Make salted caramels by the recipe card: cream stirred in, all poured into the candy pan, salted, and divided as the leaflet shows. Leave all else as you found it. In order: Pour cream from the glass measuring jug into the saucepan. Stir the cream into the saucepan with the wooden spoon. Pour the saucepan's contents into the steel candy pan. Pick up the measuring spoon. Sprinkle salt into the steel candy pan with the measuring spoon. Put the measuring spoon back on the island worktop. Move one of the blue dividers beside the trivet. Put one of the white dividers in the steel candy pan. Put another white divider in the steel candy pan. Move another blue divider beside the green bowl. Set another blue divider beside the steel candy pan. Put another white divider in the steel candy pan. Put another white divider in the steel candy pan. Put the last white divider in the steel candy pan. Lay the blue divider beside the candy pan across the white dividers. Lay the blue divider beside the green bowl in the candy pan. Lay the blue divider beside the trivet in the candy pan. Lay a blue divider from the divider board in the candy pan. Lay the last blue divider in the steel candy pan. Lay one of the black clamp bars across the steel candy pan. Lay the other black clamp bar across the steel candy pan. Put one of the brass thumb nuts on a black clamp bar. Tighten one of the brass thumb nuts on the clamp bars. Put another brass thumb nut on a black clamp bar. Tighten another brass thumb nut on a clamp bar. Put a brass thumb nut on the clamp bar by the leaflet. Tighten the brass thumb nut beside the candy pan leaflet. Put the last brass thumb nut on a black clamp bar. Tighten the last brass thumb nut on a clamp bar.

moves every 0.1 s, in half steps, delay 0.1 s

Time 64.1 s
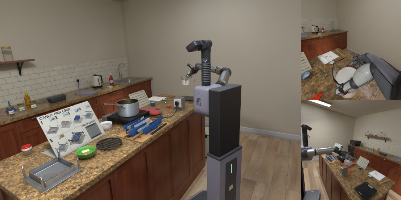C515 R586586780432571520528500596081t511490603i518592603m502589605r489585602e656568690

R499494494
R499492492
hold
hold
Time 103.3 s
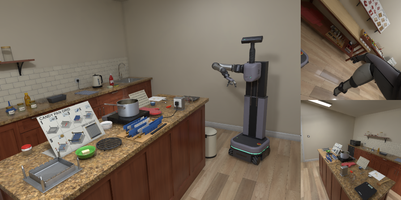C515 R725630833500600500564500423081t513489603i520589604m505590605r492534556e706579921

B494495504
B497497502
B495495503
B490488508
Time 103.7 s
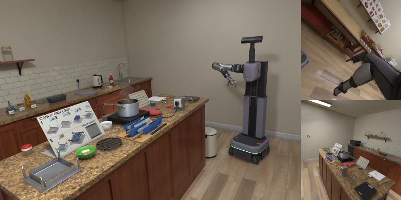C515 R726630835500600500565500424081t513489603i520589604m505590605r492534556e707579924

B483479513
B477472517
B471466521
B467460525
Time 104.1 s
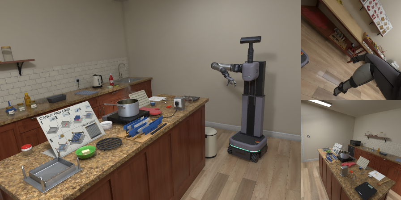C515 R728630844500600500568500427081t513489603i520589604m505590605r492534556e705579931

B464455528
B461451530
B459448532
B458447533
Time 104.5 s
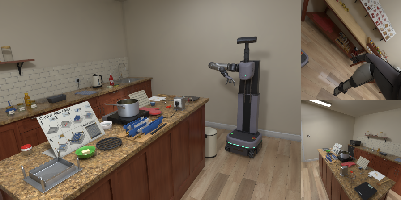C515 R731630862500600500574500433081t513489603i520589604m505590605r492534556e701579946

B457447533
B458447532
B460449531
B462453530
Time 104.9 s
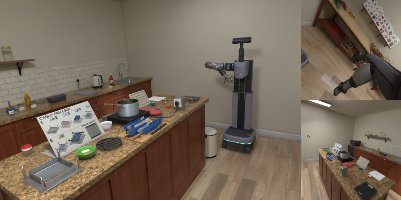C515 R733630884500600500581500441081t513489603i520589604m505590605r492534556e695579964

B465457527
B469462524
B474468520
B480475515
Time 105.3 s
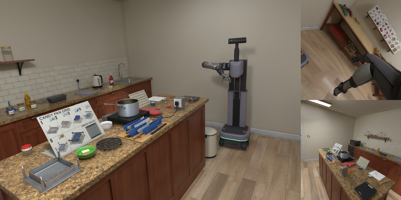C515 R733630901500600500585500448081t513489603i520589604m505590605r492534556e688579979

B486482511
B492490507
B496496503
B498495503
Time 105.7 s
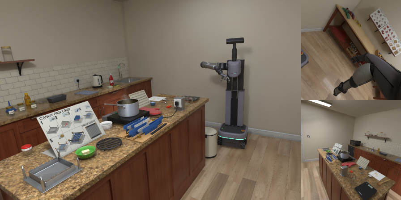C515 R732630907500600499587500450081t513489603i520589604m505590605r492534556e684579984

B496488506
B494479510
B491471514
B489464517
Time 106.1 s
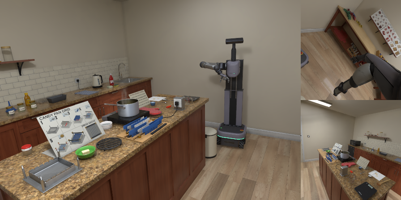C515 R730630910500600500588500452081t513489603i520589604m505590605r492534556e681579987

B487457520
B486452524
B484447527
B483442528
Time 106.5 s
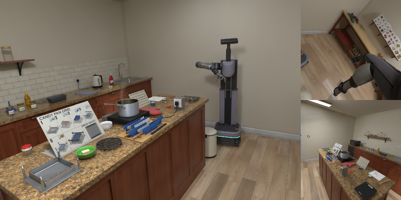C515 R721630920500600500591500458081t513489603i520589604m505590605r492534556e668579993

B482438530
B481435532
B481433533
B481432533
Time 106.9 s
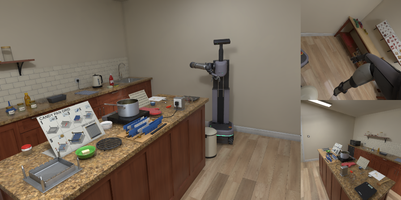C515 R707630934500600500594500467081t513489603i520589604m505590605r492534556e649579999

B481432533
B480432533
B481434533
B482437531
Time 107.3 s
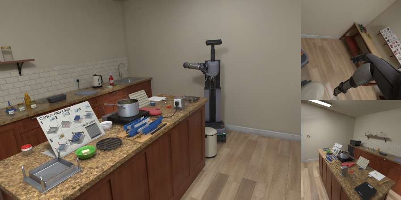C515 R691630947500600500597500476081t513489603i520589604m505590605r492534556e627579999

B483440529
B484444527
B485450525
B486456522
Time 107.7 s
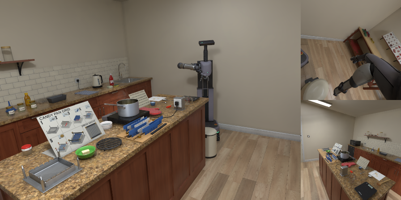C515 R677630957500600500599500485081t513489603i520589604m505590605r492534556e606579999

B488462519
B491469515
B493476512
B495483508
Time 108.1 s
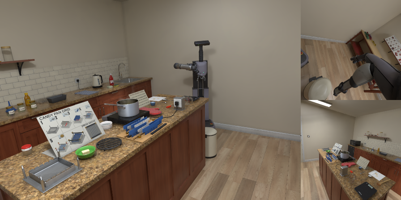C515 R667630962500600500599500490081t513489603i520589604m505590605r492534556e593579999

B497491504
B499497502
B499496503
B499491505
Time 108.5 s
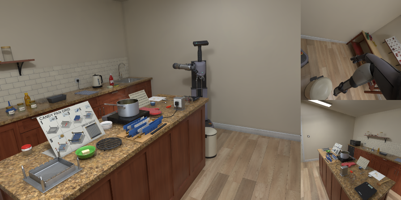C515 R665630963500600500600500491081t513489603i520589604m505590605r492534556e589579999

B498485507
B497479509
B497474512
B497470515
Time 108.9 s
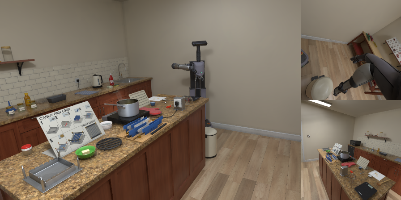C515 R661630964500600500600500494081t513489603i520589604m505590605r492534556e584579999

B496465517
B495461519
B495456521
B495452523
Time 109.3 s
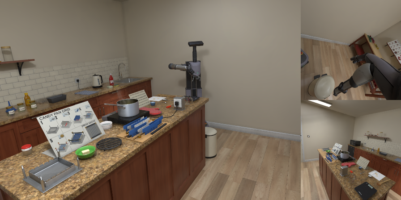C515 R651630966500600500600500499081t513489603i520589604m505590605r492534556e573579999

B494448526
B494445527
B493441529
B493438530
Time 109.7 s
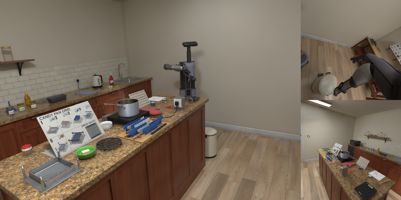C515 R636630968500600500600500507081t513489603i520589604m505590605r492534556e555579999

B493436531
B493433532
B493431534
B493429535
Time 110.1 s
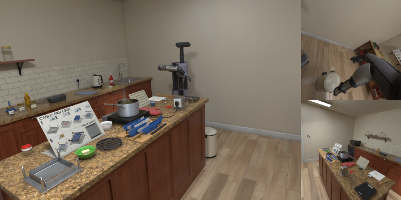C515 R617630968500600500599500517081t513489603i520589604m505590605r492534556e534579999

B493428535
B492427536
B492426536
B492425536
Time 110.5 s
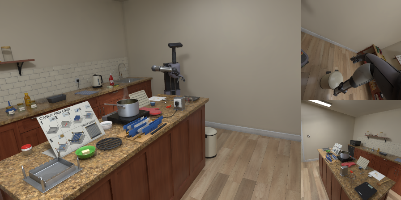C515 R597630966500600500596500527081t513489603i520589604m505590605r492534556e511579988

B493425536
B493426536
B492427536
B492428535
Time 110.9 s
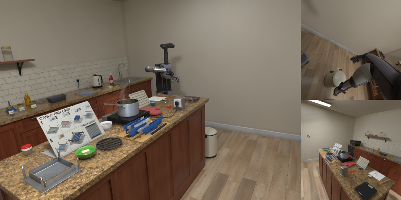C515 R576630962500600500593500537081t513489603i520589604m505590605r492534556e488579974

B493430534
B493432534
B493434533
B493436531
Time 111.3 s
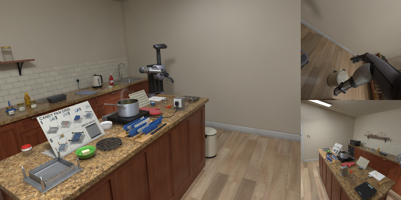C515 R557630956500600500588500547081t513489603i520589604m505590605r492534556e468579959

B494439529
B494442528
B494446527
B494450525
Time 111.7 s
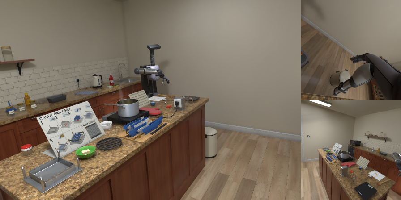C515 R541630949500600500584500555081t513489603i520589604m505590605r492534556e452579944

B494453522
B495457520
B496462519
B496467517
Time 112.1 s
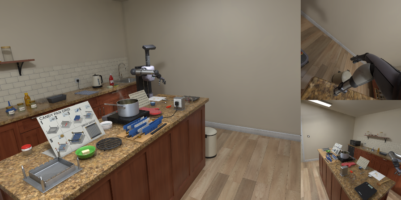C515 R530630943500600500580500560081t513489603i520589604m505590605r492534556e441579932

B496472514
B497476511
B498481509
B498487507
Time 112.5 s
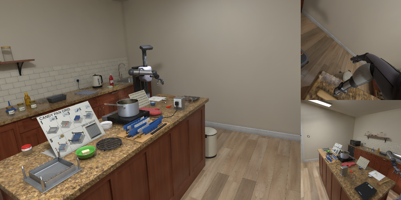C515 R523630940500600500578500563081t513489603i520589604m505590605r492534556e434579923

B499492504
B500496502
B506492505
B517483511
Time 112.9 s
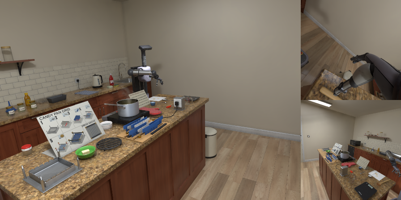C515 R522630938500600500577500564081t513489603i520589604m505590605r492534556e432579921

B527472518
B533466522
B533466522
B527472518
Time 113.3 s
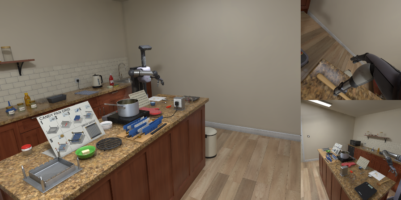C515 R525630924500600500573500568081t513489603i520589604m505590605r492534556e436579905

B516482512
hold
hold
hold
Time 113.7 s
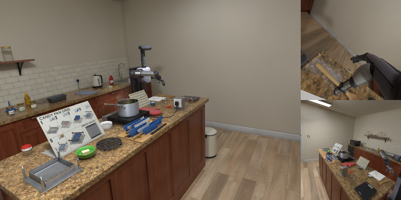C515 R527630917500600500571500570081t513489603i520589604m505590605r492534556e439578892

hold
hold
hold
hold
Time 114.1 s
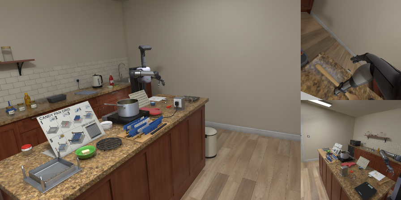C515 R527630918500600500571500570081t513489603i520589604m505590605r492534556e439579893

hold
R500524504t499506501i500494501m500493500
R500550502t499512501i500488501m500488500
R500568502t500512501i500487501m500488500
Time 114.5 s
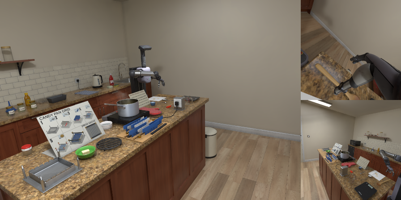C515 R527633918500600500571500570080t513493604i520585605m505586605r492534556e439579893

R502572504t500512500i500489500m500488500
R502572504500498500500t500512500i500489500m500488500
R502572504t500512500i500490500m500488500
R502566504t500505500i500499500m500498500
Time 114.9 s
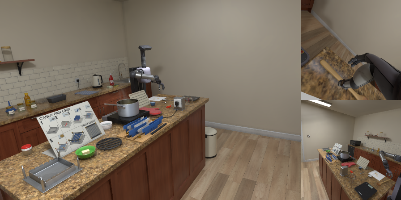C515 R527646918500600500571500571048t513509605i520569606m505570605r492534556e441583892

R500560504t501513498i500495499m500495499r500500498
R500550504t500499500i500499500m500499500r500499500e510524497
R500540502t500509499i500493499m500493499r500500499e504522498
R502534502t500498500i500499500m500499500r500500501
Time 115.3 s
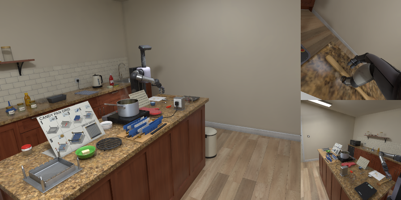C515 R527656918500600500570500571036t513516604i520565605m505565605r492534555e443587891

R500530502
R500518502
R500508502
hold
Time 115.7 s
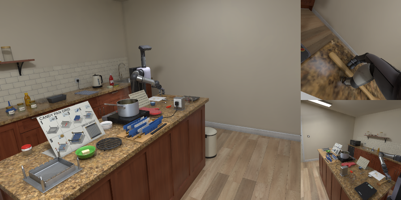C515 R527661918500600500570500571035t513516604i520563605m505564605r492534555e444589891

Rt500499501
hold
Rt500503501i501497501m500497501
Rt500504500i500496500m500496500
Rt500505500i500495500m500495500
Rt500506500i500493500m500495500
